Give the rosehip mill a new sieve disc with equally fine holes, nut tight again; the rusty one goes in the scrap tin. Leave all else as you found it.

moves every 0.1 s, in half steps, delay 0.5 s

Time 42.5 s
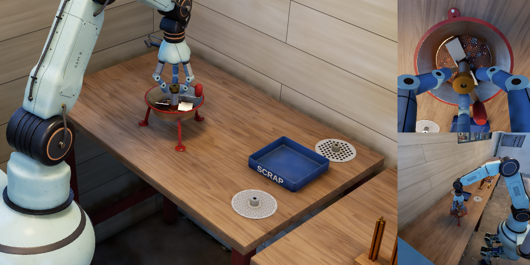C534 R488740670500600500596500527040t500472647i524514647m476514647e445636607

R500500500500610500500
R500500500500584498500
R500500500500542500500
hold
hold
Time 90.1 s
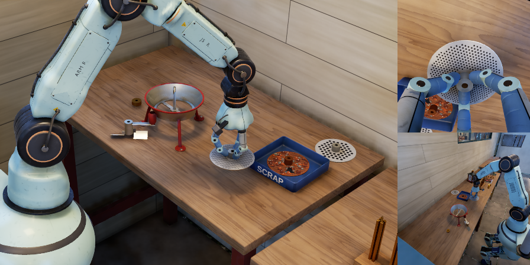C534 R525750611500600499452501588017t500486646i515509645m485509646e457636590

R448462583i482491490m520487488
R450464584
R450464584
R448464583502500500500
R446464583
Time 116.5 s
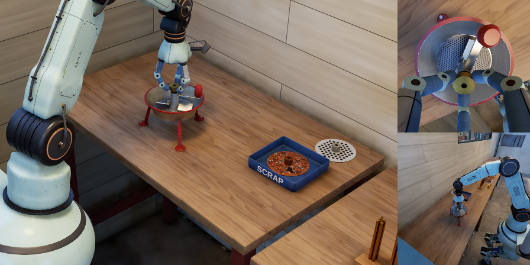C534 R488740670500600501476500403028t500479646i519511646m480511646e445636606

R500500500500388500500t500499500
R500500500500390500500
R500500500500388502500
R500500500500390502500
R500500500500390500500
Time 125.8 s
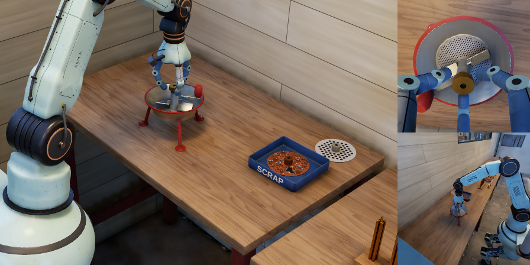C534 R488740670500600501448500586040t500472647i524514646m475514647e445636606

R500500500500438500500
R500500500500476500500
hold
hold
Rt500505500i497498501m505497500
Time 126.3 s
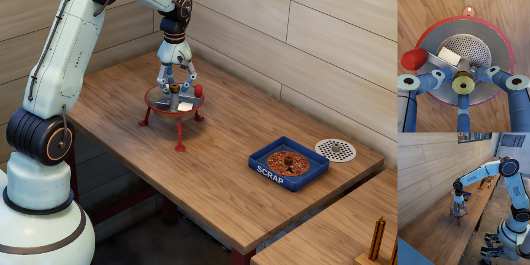C534 R488740670500600500400500501040t500472647i524514646m475514647e445637607

hold
Rt500505500i496498500m505497500
Rt500505500i495497500m506497500
Rt500505500i495497500m505497500
Rt500501500i495497500m501500500
R500500500t500504498i495497497m506497497
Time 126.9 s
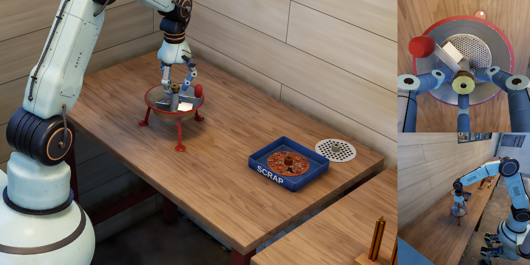C534 R488740670500600500400500490037t500474647i523514647m477513647e445637607

Rt500511495i487493493m514492492
R500500500500506500500t500513494i485491492m517490491
R500500500500532500500m515491492
R500498500500562498500i486492493
R500498500500588498500
R500498500500608500500
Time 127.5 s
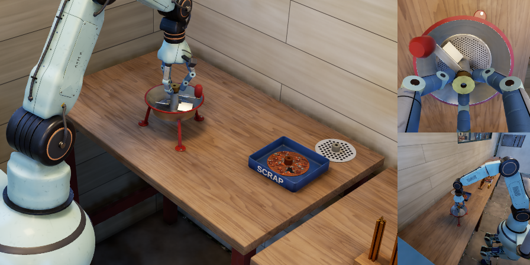C534 R488740670500600500400500490027t500478647i519511647m482510647e445637607

R500498500500618500500t500512495i485492492m515490492
R500498500500616500500t500514494i483491491m517489491
R498498500502616500500t500516493i481490489m519488489
R500498500502616500500i480489489m520488488
R500498500500618500500t500516492i481489489
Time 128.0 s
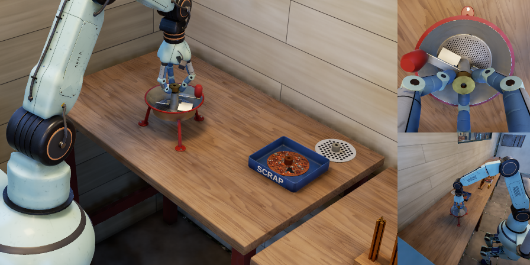C534 R488740670500600500410500543026t500479646i519511647m482510647e445637607

R498498500500618500500
R498498500500618500500
R498498500500620500500
R498498502500618498500
R498498502500620498500
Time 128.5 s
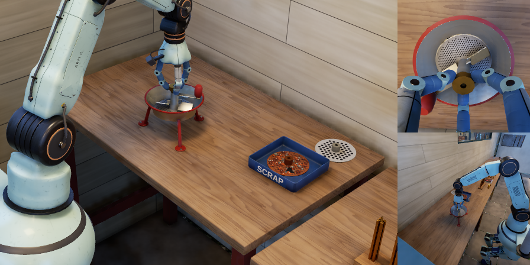C534 R488740670500600500509500600025t500479646i518511646m482510647e445637607

R500498502502616500500
R500498502502618500500
R500498502500620500500
R500498502500618500500
R500498502502618498500
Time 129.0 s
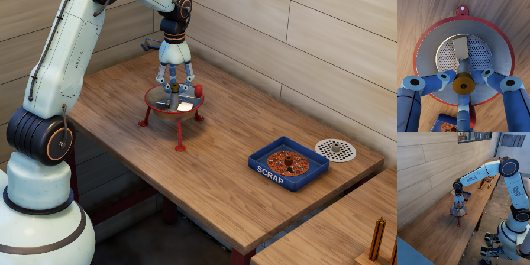C534 R488740670500600500589500546025t500479646i518511646m482510647e445637607

R500498502502618498500
R500498502500618500500
R500498502500618500500
R500498502500618498500
R500498502500612498500
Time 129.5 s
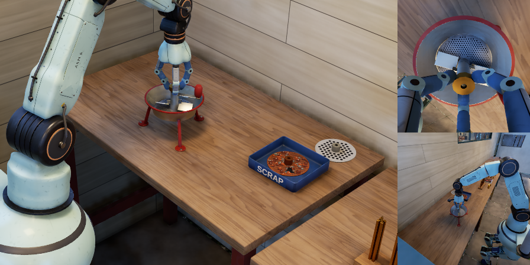C534 R488740670500600500581500441025t500479646i518511646m482510647e445637607

R500498502500568500500
hold
R500498500
hold
Rt500511495i486490492m516490491
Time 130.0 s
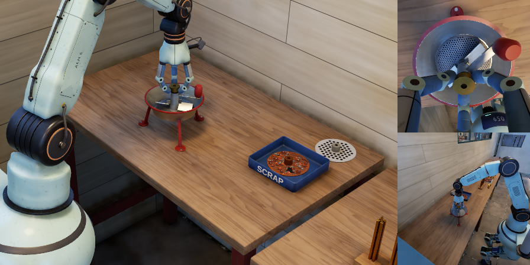C534 R488741670500600500484500401025t500479646i518511646m482510647e445637607

Rt500504499i495497498m506497498
R500498500500494498500t500499500i501501500m499501500
R500498502500478498500t500497500i503502500m497502500
R500500500500458500500t500495500i504502500m496502500
R500500500500428502500t500494500i505502500m494503500
R500500500500404502500t500496500m496503500
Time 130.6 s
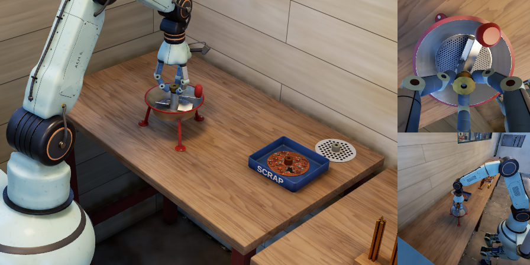C534 R488741670500600500464500407026t500479646i518511646m482510647e445637607

R500500500500394500500i502500500m498502500
R500500500500390500500
R500500500500390500500
R500500500500390500500
R500500500500392500500
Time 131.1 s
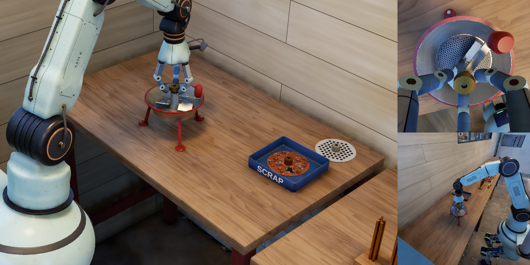C534 R488740670500600500506500400037t500473646i523514647m477513647e445637607

R500500500500392500500
R500500500498392500500
R500500500498390500500
R500500500500392502500
R500500500500394502500
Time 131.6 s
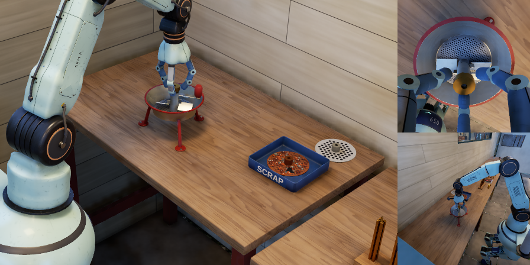C534 R488740670500600500589500454040t500472646i524514647m476514647e445636607

R500500500500392500500
R500500500500392500500
R500500500498392500500
R500500500498392500500
R500500500500392500500
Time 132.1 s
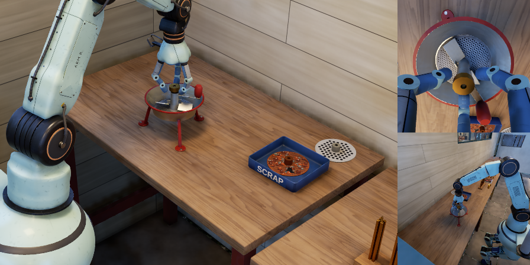C534 R488740670500600500586500552040t500472646i524514647m476514647e445637607

R500500500500392500500
R500500500498392500500
R500500500498390500500
R500500500500392502500
R500500500500392502500
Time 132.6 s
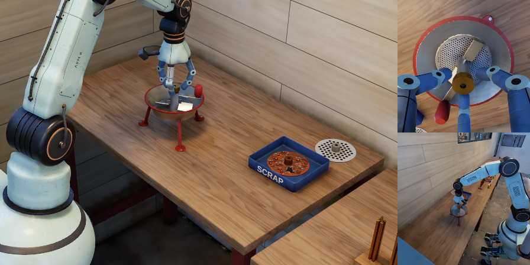C534 R488740670500600500490500600040t500472646i524514647m476514647e445636607

R500500500500390500500
R500500500500398500500
R500500500500438500500
hold
hold
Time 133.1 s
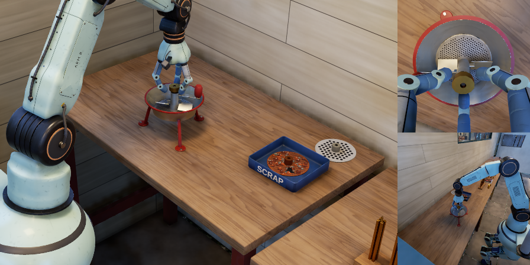C534 R488740670500600500415500552040t500472646i524514647m476514647e445637607

R500500500500500500500
hold
Rt500504501i496498500m505497500
hold
Rt500504500i496498500m505497500
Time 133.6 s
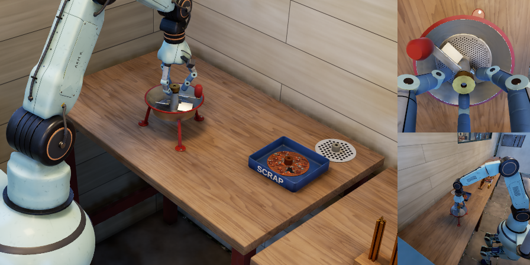C534 R488740670500600500400500496040t500472646i524514647m476514647e445637607

Rt500506500i496497500m505497500
Rt500506500i496497500m505497500
Rt500501500i499500500m501499500
Rt500506497i492495496m508495496
Rt500512493i484491491m516490490
R500500500500506500500t500517491i479488488m521487487
R500500498500530500500m520488488
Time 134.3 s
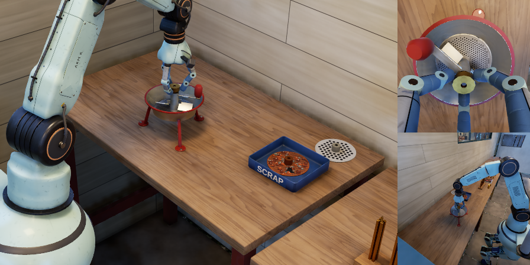C534 R488740670500600500400500496029t500477647i520512647m481511647e445637607

R500498498500562500500t500516493i481488489
R500498498500590500500
R500498498500606498500
R500498498500616498500
R498498500500616500500
R498498500500618500500
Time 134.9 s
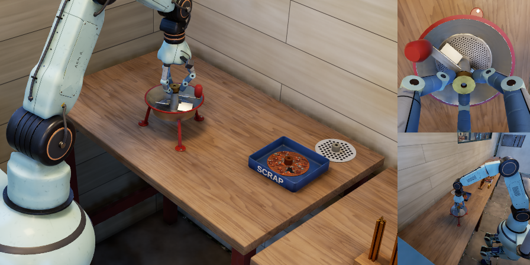C534 R488741671500600500401500512026t500479646i518512646m483510646e445637607

R498498500500616500500
R498498500502616500500
R498498500502616500500
R498498500500618500500
R498498500500618500500
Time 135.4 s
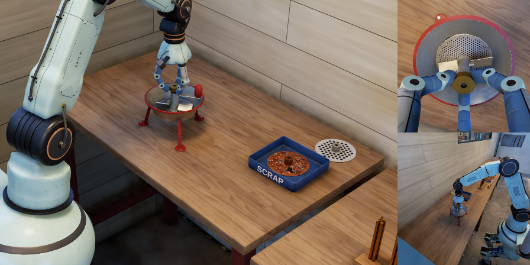C534 R488741671500600500459500591026t500478646i518511646m483510646e445637607

R498498502500616500500
R498498502502616498500i482487490m519488489
R498498502502618498500
R498498502500616500500
R498498502500616500500
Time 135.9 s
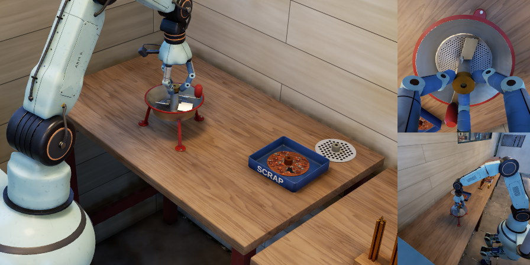C534 R488741670500600500562500578026t500479646i518511646m483510646e445637607

R497498504502616498500
R499498504502614498500
R500498502500618500500
R500498502500616500500
R500498502500616498500
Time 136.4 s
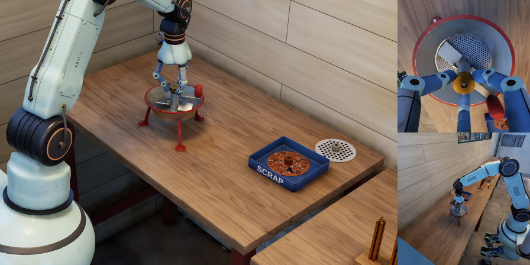C534 R488741670500600500595500469026t500479646i518511646m483510646e445637607

R500498502500618498500
R502498502502610498500
R502498502502568500500
R502498500500524500500
hold
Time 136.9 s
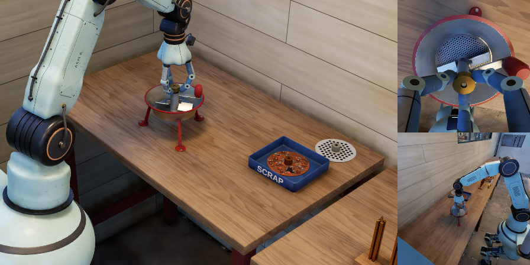C534 R487741670500600500528500404026t500479646i519511646m483511646e445637607

hold
R502498500500498500500t500512495i486489492m514491492
R502498500500492500500t500504499i495496498m505497498
R502498500500476500500t500499500i501501500m499501500
R502498500500456500500t500497500i503502500m498502500
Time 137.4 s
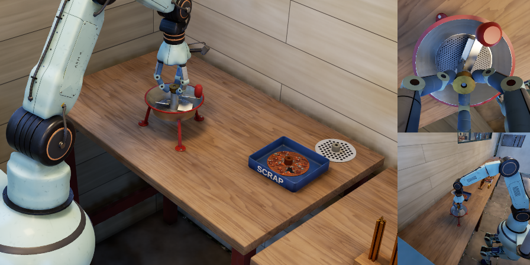C534 R487741670500600500464500407026t500479646i519511646m483511646e445637607

R500500500500430500500t500495500i505502500m497503500
R500500500500406500500t500494500i505502500m495503500
R500500500500394500500t500496500i503501500m495502500
R500500500500392500500
R500500500500394502500m499500500
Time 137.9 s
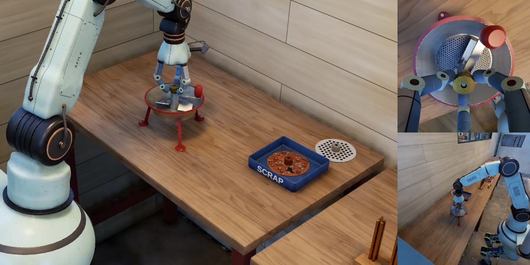C534 R488740670500600500482500402030t500477647i520513646m481512647e445637607

R500500500498392502500
R500502500500392500500
R500500500500390500500
R500500500500394500500
R500500500500394500500
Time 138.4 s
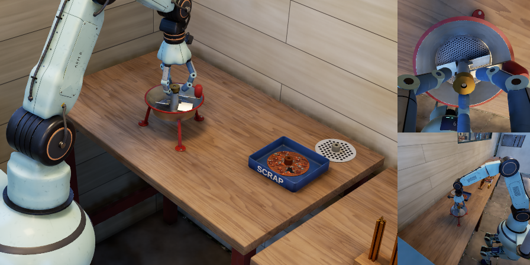C534 R488740670500600500577500436040t500472646i524514646m476514647e445637607

R500500500500392500500
R500500500498392500500
R500500500498392500500
R500500500500394502500
R500500500500394502500
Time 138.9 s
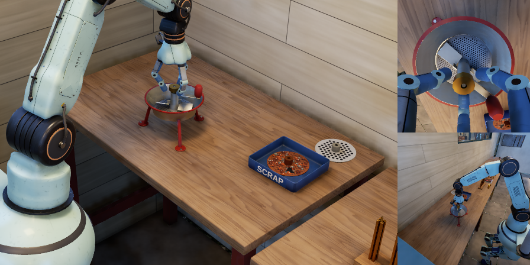C534 R488741670500600500595500533040t500472646i524514646m476514647e445637607

R500500500500392500500
R500500500498390500500
R500500500498392500500
R500500500500390500500
R500500500500394500500
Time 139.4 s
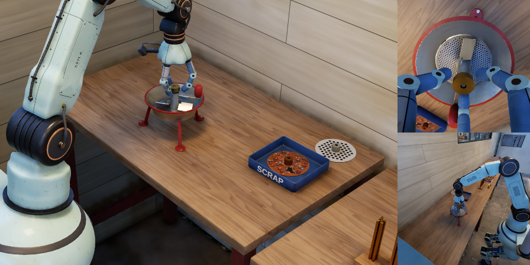C534 R488741670500600500532500595040t500472646i524514646m476514647e445637607

R500500500500392500500
R500500500498392500500
R500500500498392500500
R500500500500398502500
R500500500500438502500
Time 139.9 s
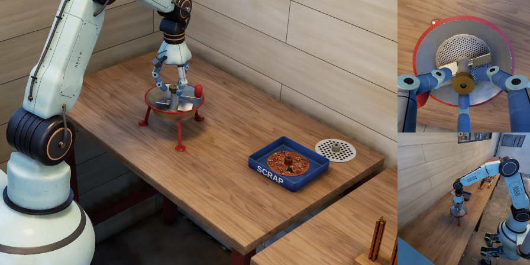C534 R488741670500600500428500570040t500472646i524514646m476514647e445637607

R500500500500476500500
hold
hold
Rt500505500i496498500m505497500
hold
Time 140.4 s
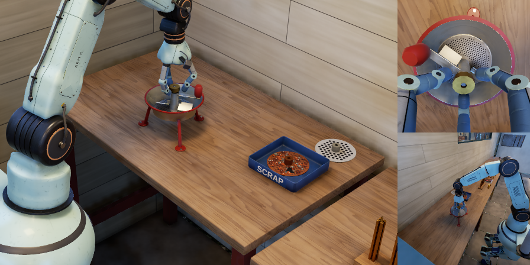C534 R488741670500600500400500498040t500472646i524514646m476514647e445637607

Ri496498500
Rt500505500i496497500m505497500
Rt500505500i496497500m505497500
Rt500499500m501499500
Rt500509496i489493495m512493494
Rt500519490i477487486m524486484
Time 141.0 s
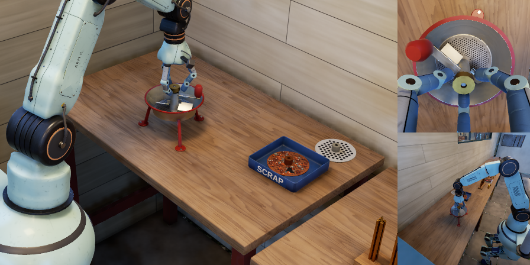C534 R488741670500600500400500498032t500476646i521513646m480512647e445637607

R500500500500506500500t500527485i469482477m533481476
R500500500500530500500m531482477
R500498500500560500500
R500498500500590500500i470484479
R500498500500608498500
R500498500500616498500
